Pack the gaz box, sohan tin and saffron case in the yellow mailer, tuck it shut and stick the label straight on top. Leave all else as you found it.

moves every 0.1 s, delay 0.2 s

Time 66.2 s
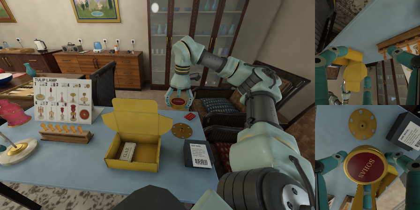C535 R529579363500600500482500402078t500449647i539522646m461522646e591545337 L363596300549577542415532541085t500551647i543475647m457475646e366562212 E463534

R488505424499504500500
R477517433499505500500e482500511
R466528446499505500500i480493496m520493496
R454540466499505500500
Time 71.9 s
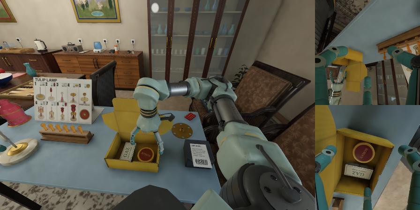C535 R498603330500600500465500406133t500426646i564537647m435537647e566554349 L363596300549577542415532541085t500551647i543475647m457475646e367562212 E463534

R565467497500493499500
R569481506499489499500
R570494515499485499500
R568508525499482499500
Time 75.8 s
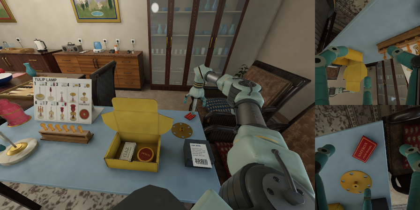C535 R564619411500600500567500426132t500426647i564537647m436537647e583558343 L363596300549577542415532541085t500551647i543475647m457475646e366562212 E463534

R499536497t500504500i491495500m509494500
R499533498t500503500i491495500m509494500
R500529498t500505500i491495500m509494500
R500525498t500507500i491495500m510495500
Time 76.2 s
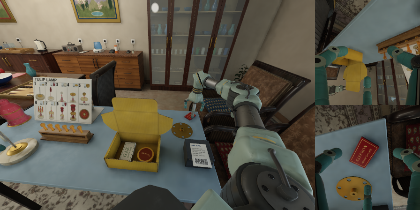C535 R564629411500600500567500426106t500439647i552530647m448530647e583563343 L363596300549577542415532541085t500551647i543475647m457475646e366562212 E463534

R500520498t500508500i490494500m510495500
R500515498t500508500i490494500m510494500
Rt500508500i490494500m510494500
Rt500510500i495497500m505497500
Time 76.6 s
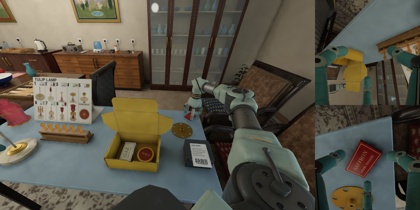C535 R563638410500600500567500426080t500448647i540523647m461523647e582567343 L363596300549577542415532541085t500551647i543475647m457475646e366562212 E463534

Rt500512500i495497500m505497500
R500502499t500501500i498499499m502499499
Rt500503498i491494497m509494497
Rt500508498i485490495m515490495
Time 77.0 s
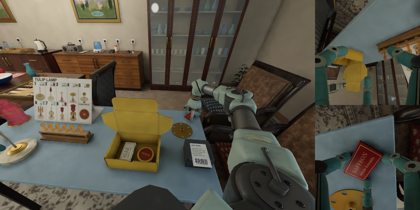C535 R564640411500600500567500426064t500457647i534520647m467520647e582568344 L363596300549577542415532541085t500551647i543475647m457475646e366562213 E463534

Rt500514497i484490495m516490495
Rt500515497i491492497m510491497
Rt500519496i495491498m506490498
Rt500517497i498490499m502489499
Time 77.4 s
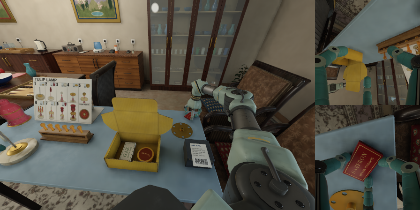C535 R564640411500600500567500426049t500456646i521517644m479516644e582568344 L363596300549577542415532541085t500551647i543475647m457475646e366562213 E463534

Rt500516497i499489499m501488498
hold
Ri500488498m500487497
hold
Ri501488498m499488498
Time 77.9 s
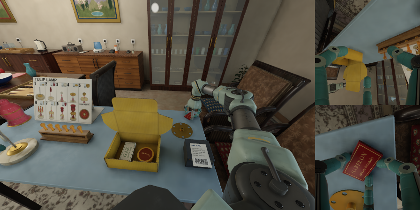C535 R564640411500600500567500426048t500455647i521515645m480515645e582568344 L363596300549577542415532541085t500551647i543475647m457475646e366562213 E463534

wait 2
R500489498i502488498m499488498
R500476498
R499458495500501500500
R497447487500503500500
R492447471500509500500
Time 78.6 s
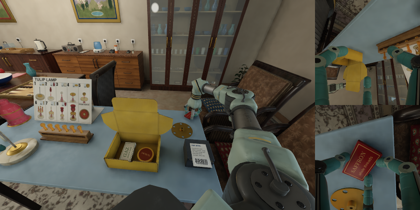C535 R564636410500600500567500426049t500454647i522514645m479514645e583565343 L363596300549577542415532541085t500551647i543475647m457475646e366562212 E463534

R488455454500515500500
R484465440500521500500
R483470433500523500500
R482472430499525500500
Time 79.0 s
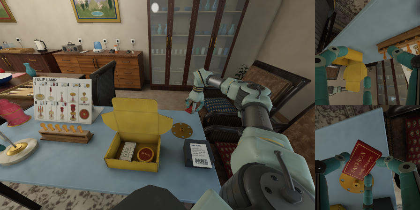C535 R562620403500600500561500421049t500454647i523514645m479514645e591559338 L363596300549577542415532541085t500551647i543475647m457475646e366562212 E463534

R481472429499525500500
R481472429499525500500
R480472429499525500500
R481472429499525500500
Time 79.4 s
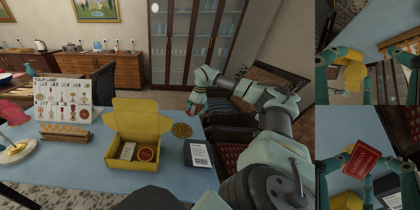C535 R555609378500600501534501406049t500454647i522514645m479514645e606559327 L363596300549577542415532541085t500551647i543475647m457475646e366562213 E463534

R480473429499525500500
R476473431499524500500
R470474434499523500500
R460475440498522501500
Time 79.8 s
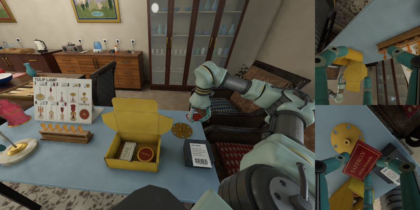C535 R549600355500600501506501400049t500454647i523514645m479514645e609558324 L363596300549577542415532541085t500551647i543475647m457475646e366562213 E463534

R450478446498521501500e463478532
R441484455498519500500
R434491464499516500500
R430504474499512500500
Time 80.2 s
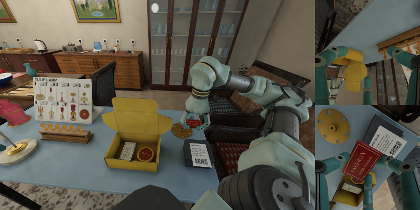C535 R535591336500600501481501402049t500454647i523514645m479514645e600553332 L363596300549577542415532541085t500551647i543475647m457475646e366562213 E463534

R429518483499509501500
R432532493
R436543500499503501500
R440549505
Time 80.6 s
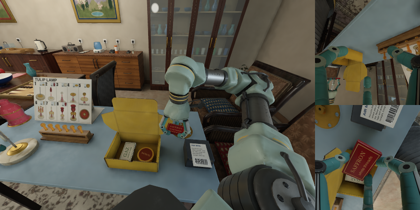C535 R516592329501600501468501405049t500454647i523514645m479514645e582549343 L363596300549577542415532541085t500551647i543475647m457475646e366562213 E463534

R442551507
R450545507
R460536505
R475523503
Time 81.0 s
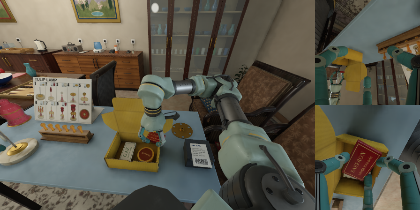C535 R493608330501600500465500406049t500454647i523514645m479514645e557558352 L363596300549577542415532541085t500551647i543475647m457475646e367562213 E463534

R488512501
hold
hold
hold
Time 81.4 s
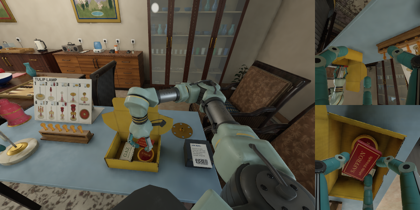C535 R485615331501600500466500406049t500454647i523514645m479514645e552562352 L363596300549577542415532541085t500551647i543475647m457475646e367562212 E463534

hold
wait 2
R502502500
hold
hold
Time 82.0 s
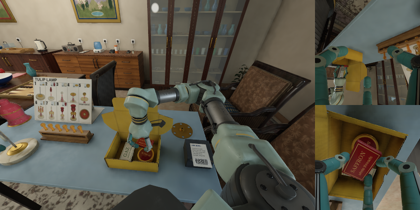C535 R485615331500600500466500406049t500454647i523514645m479514645e552562352 L363596300549577542415532541085t500551647i543475647m457475646e367562213 E463534

hold
R501509500
R501518500
R502532499
R501541499
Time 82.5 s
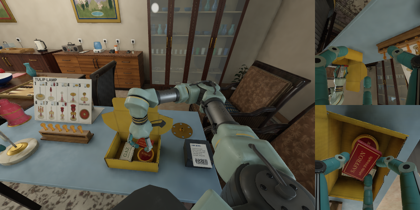C535 R485616331500600500466500406049t500454647i523514645m479514645e552562352 L363596300549577542415532541085t500551647i543475647m457475646e367562213 E463534

R501541499
R501535500
R501525499
R501516499
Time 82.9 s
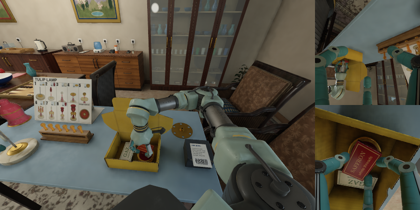C535 R485629331500600500466500406049t500454647i523514645m479514645e552571352 L363596300549577542415532541085t500551647i543475647m457475646e367562213 E463534

hold
hold
hold
hold
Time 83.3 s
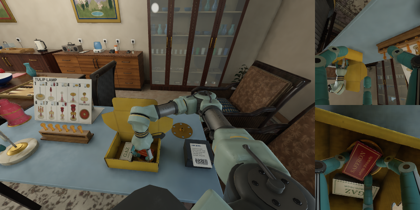C535 R485634331500600500466500406049t500454647i523514645m479514645e552573351 L363596300549577542415532541085t500551647i543475647m457475646e367562213 E463534

Rt500510498i500496499m500496499 Lt500495500i496503500m504503500
R501500500t500501500i499500500m501500500
R501499500t500499500i501501500m498501500 Lt500495500i496503500m504503500
R501497500t500498500i503501500m497501500 Lt500495500i496502500m504502500
R501491499t500497500i505501500m496501500 Lt500495500i496502500m504502500
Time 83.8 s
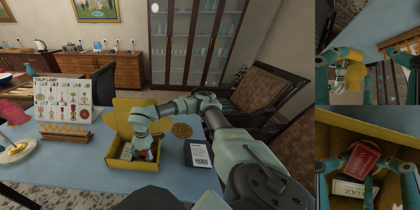C535 R485634331500600500466500406051t500453647i522515645m479515645e552573351 L363596300549577542415532541077t500547647i540477647m460477646e367562213 E463534

R501482499t500494500i512505501m488505501 Lt500495500i496502500m504502500
R500466499i514507501m485507501 Lt500495500i496502500m504502500
R499453499t500499500i511506501m487506501 Lt500495500i496502500m504502500
R493445495t500504500m492503501 Lt500495500i496503500m504502500
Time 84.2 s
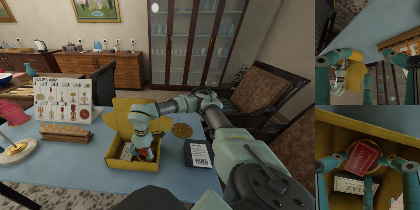C535 R485630331500600500466500406066t500447647i530518646m471518645e553572352 L363596300549577542415532541066t500541647i536479647m464479646e367562213 E463534

R485443490t500506500i503501501 Lt500495500i496503500m504502500
R473445484t500506500 Lt500495500i496503500m504503500
R462448478t500504500 Lt500495500i495502500m504503500
R456450475 Lt500495500i495502500m504502500
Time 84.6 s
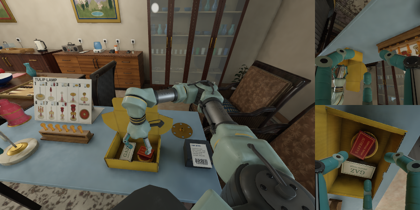C535 R482612330500600500466500406077t500451647i539523647m461523646e550562352 L363596300549577542415532541055t500534647i531482647m469482647e366562213 E463534

R455451474 Lt500495500i495502500m504502500
R461458477 Lt500495500i496503500m504502500
R470468482 Lt500495500i496503500m504502500
R483481489 Lt500495500i496503500m504502500
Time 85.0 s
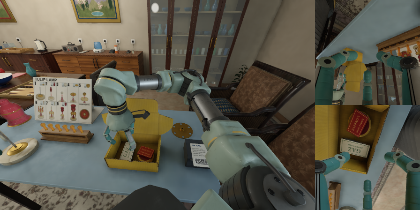C535 R466593321500600500466500406075t500454647i539523647m461523647e529548351 L363596300549577542415532541041t500527647i525485647m474485646e367562213 E463534

Lt500495500i496502500m504502500
Lt500495500i495502500m504502500
Lt500495500i495502500m504503500
R501501499 Lt500495500i496503500m504503500
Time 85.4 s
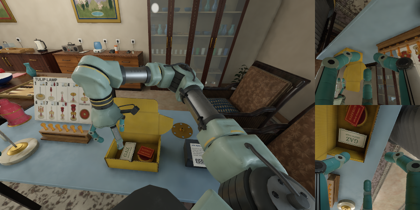C535 R462588319500600500466500406075t500454647i539523647m461523647e523545349 L363596300549577542415532541030t500520647i520488647m479487647e367562213 E463534

Lt500495500i496503500m504503500
Lt500495500i496503500m504502500
Lt500495500i495503500m504502500 B500500499
Lt500495500i495503500m504502500 B500503493
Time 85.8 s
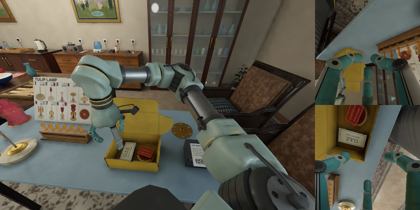C535 R462588318500600500466500406075t500454647i539523647m461523647e523545349 L363596300549577542415532541018t500514647i515491647m483491647e367562213 E463534

Lt500495500i495503500m504502500 B501507482
Lt500495500i495503500m504502500 B502513470
Lt500495500i495503500m505503500 B502517458
Li495503500m505503500 B502522448
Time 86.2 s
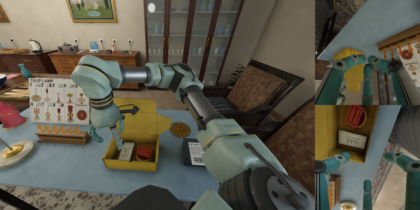C535 R461588318500600500466500406075t500454647i539523647m461523647e522545349 L363596300549577542415532541007t500509647i510494647m487493647e367562211 E463534

Li495503500m505503500 B503525438
Li496503499m505503500 B504528431
Lt500497499i496503498m502501499 B505531425
Lt500494498i492504496m505503497 B505532421
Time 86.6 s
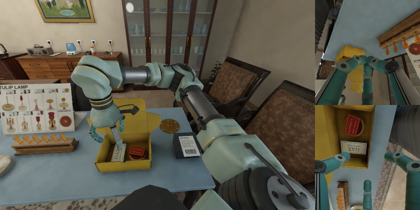C535 R462588318500600500466500406075t500454647i539523647m461523647e523545349 L363596300549577542415532541000t500507648i507496649m492495648e367562213 E463534

Li493504496 B506533419
Lt500495497 B506533419
B505532421
B504530425
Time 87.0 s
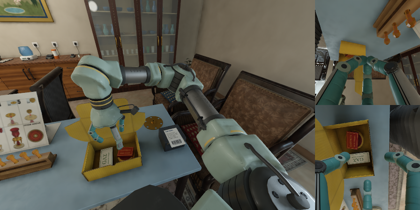C535 R462588318500600500466500406075t500454647i539523647m461523647e523545349 L363596300549577542415532541000t500506648i506496648m492495647e367562213 E463534

Li493504496m505503497 B504528432
B504525439
B503521448
Lm505503497 B502517459
